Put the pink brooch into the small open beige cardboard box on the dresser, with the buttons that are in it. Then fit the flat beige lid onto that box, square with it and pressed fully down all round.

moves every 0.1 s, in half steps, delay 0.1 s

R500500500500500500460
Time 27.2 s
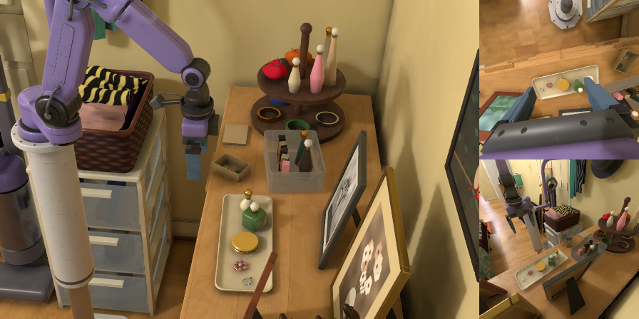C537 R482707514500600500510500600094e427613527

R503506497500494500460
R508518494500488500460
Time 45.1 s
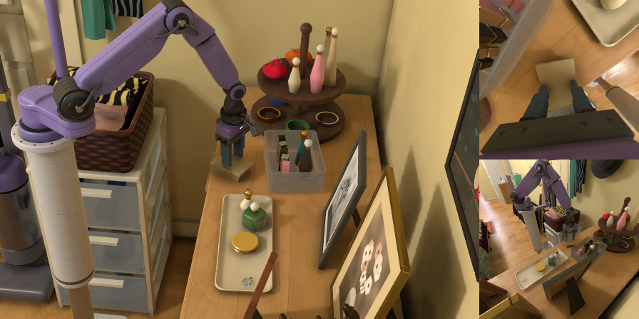C537 R501757584500600500441500419043e467644567

R500502500
R500508500
R500514500
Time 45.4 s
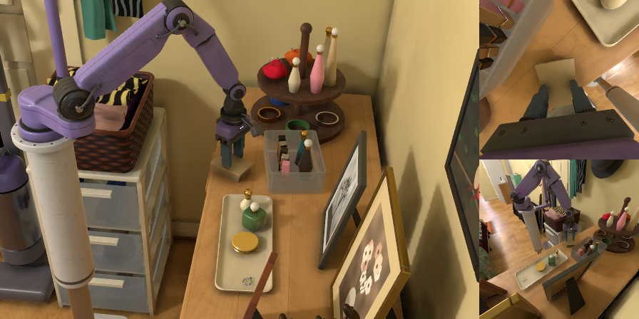C537 R501757584500600500441500419043e468644567

R500514500
R500512500
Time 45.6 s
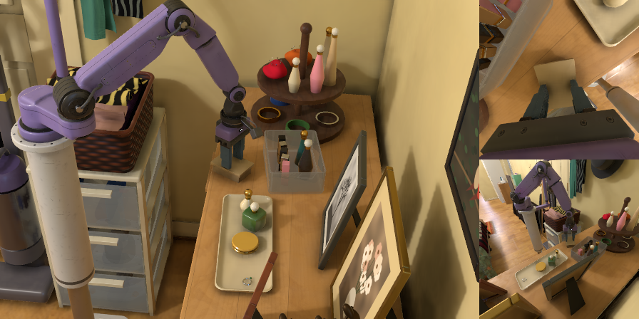C537 R501759583500600500441500419043e468645567

R501512498
R500516500
R500518500
R500520500
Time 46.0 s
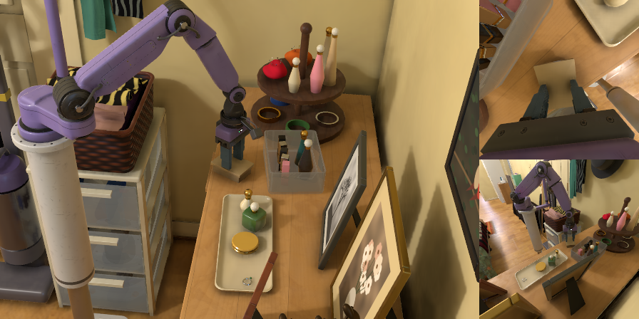C537 R501759584500600500441500419043e468645567

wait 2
R500502500
R500480500
R500450500
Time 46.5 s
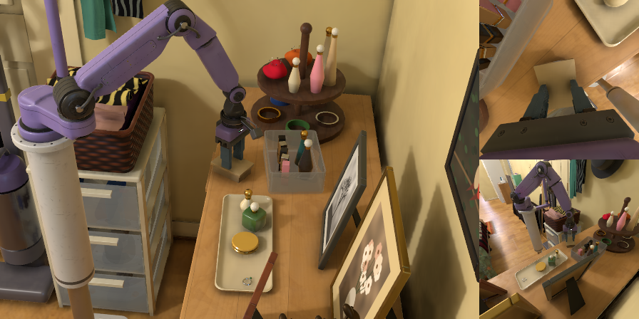C537 R501759584500600500441500419043e468645567

R501428498500500500540
R501424498500500500540
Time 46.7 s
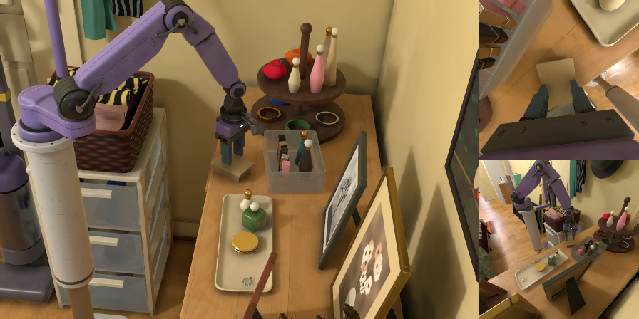C537 R501754584500600500441500419043e466641566

R500430500500500500540
R499446502500500500540
